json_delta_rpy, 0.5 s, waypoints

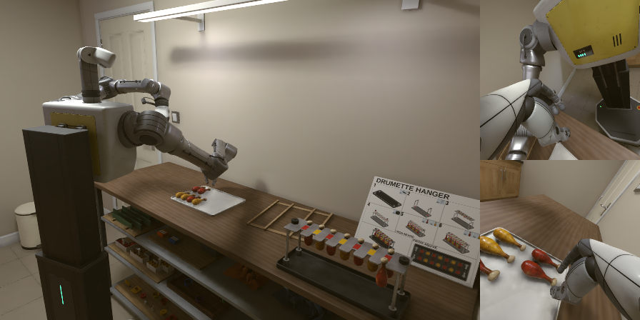R 719 -150 60, -15 5 -99, 31 95 0, 16, tips 15 28 134, 16 74 135, 7 47 80, -11 44 71. L 374 -66 388, 0 0 -100, 79 61 0, 35, tips 14 -25 134, 25 -77 136, 7 -76 135, -11 -44 71. Base. Camera -832 -964 691, 89 36 -27, 38 -92 2

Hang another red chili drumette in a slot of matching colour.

{"right": {"position": {"x": 5.8, "y": 7.0, "z": -7.4}, "rotation": {"roll": -0.1, "pitch": -0.4, "yaw": 0.3}, "thumb": {"thumb_x": -0.3, "thumb_y": -0.4, "thumb_z": 0.2}, "index": {"index_x": -0.6, "index_y": 0.0, "index_z": -0.3}, "middle": {"middle_x": -0.1, "middle_y": 0.6, "middle_z": -0.5}, "ring": {"ring_x": 0.0, "ring_y": 0.0, "ring_z": 0.1}}, "left": {"position": {"x": -0.6, "y": -0.5, "z": 0.2}, "thumb": {"thumb_x": -0.5, "thumb_y": -0.2, "thumb_z": 0.0}, "ring": {"ring_x": 0.0, "ring_y": 0.2, "ring_z": -0.8}}}
